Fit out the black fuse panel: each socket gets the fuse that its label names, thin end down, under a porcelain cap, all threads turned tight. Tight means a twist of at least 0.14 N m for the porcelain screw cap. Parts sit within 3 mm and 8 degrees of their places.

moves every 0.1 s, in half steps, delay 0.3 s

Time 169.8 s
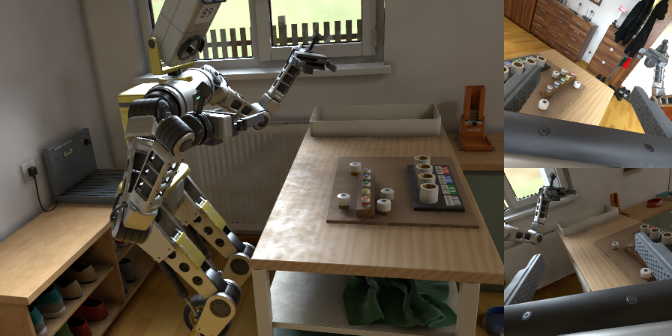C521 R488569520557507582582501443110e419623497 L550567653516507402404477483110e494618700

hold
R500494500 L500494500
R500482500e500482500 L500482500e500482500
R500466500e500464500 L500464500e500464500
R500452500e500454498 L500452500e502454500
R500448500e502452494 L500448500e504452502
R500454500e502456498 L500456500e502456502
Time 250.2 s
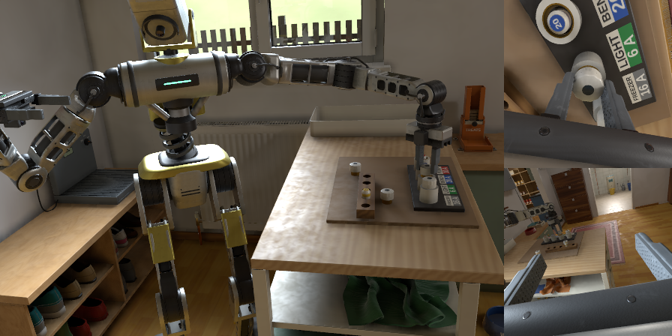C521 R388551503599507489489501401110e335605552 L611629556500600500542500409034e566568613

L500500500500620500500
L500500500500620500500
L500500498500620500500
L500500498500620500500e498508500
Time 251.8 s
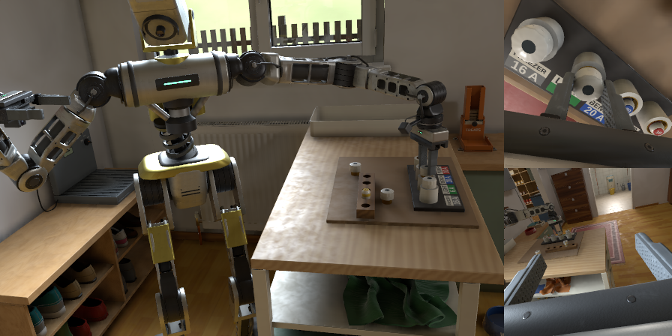C521 R388551503599507489489501401110e335605552 L611630556500600500501500600034e566567612

hold
hold
L498498500500500500513
hold
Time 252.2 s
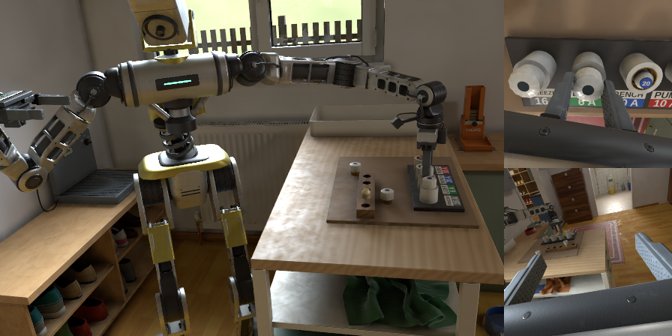C521 R388551503599507489489501401110e335605552 L611630556500600500543500590034e566567613

hold
hold
L500500500500472500500
L500500500500426500500
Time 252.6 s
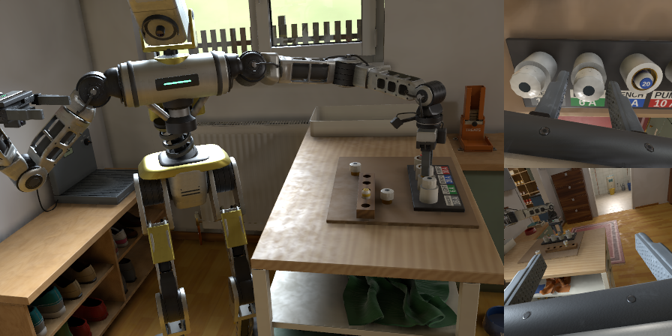C521 R388551503599507489489501401110e335605552 L611629556500600500543500590047e566566613

L500500500500392500500
L500500500500382500500
L500500500500380502500
L500500500500380500500
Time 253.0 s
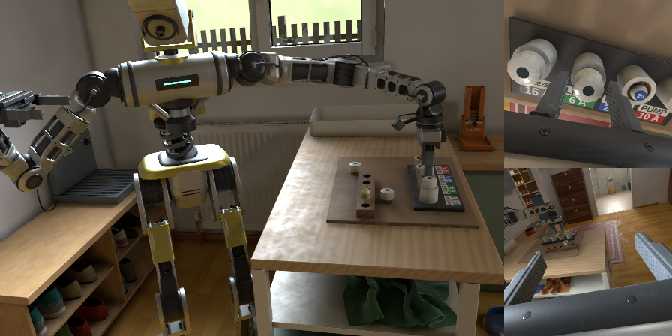C521 R388551503599507489489501401110e335606552 L611629556500600500497500600047e566566613

L500502500500380500500
L500500500500380500500
L500500500500380500500e500508498
L500500500500380500500
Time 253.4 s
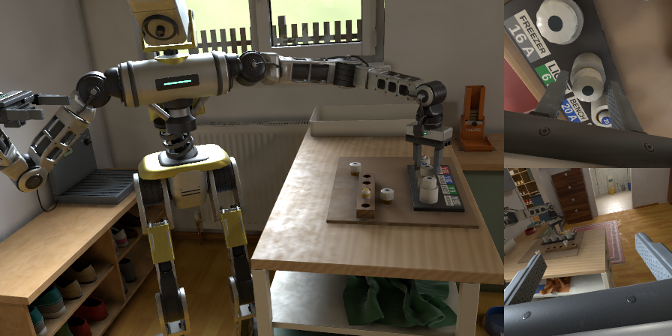C521 R388551503599507489489501401110e335606552 L611630556500600500420500560047e566567613

L500502500500380500500
L500500500500380500500
L500500500500380500500
L500498500500380500500
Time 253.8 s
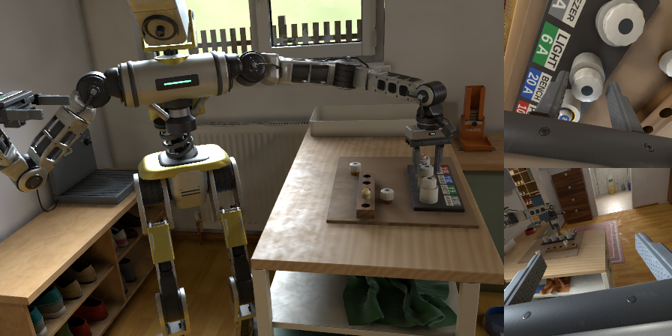C521 R388551503599507489489501401110e335606552 L611630556500600500403500475047e566568613

L500498500500380500500
L500500500500380500500
L500500500500380500500
L500500500502380500500e498510498
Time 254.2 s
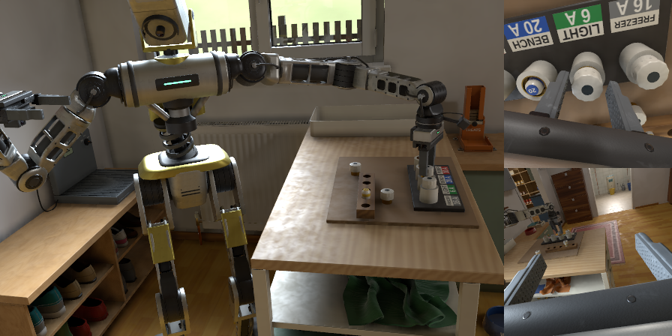C521 R388551503599507489489501401110e335606552 L611629556500600500449499414047e566568613

L500500500502380500500
L500502500500380500500
L500500500500380500500
L500500500500380500500
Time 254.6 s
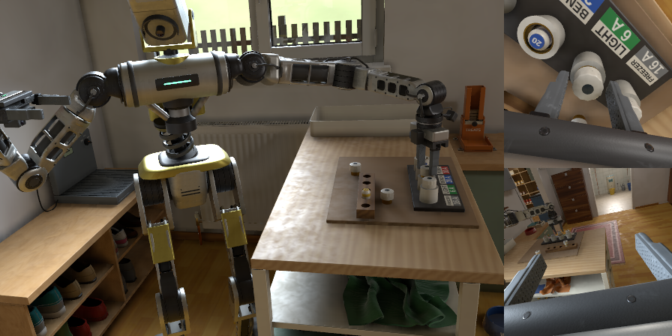C521 R388551503599507489489501401110e335605552 L611629556500600500546500411047e566569613

L500500500500408500500
L500500500500454500500
L500500500
hold
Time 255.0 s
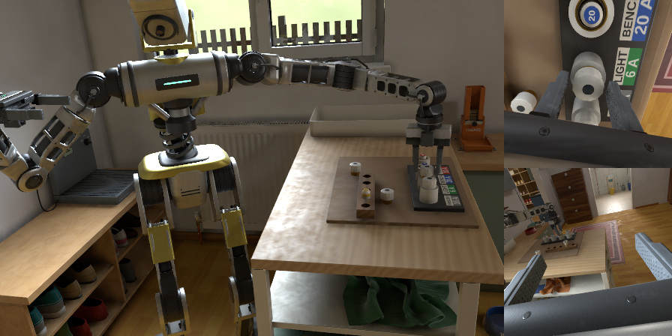C521 R388551503599507489489501401110e335605552 L611630556500600500595500467047e566569613

hold
L500500500500502500478
hold
L500500500500500500500
hold
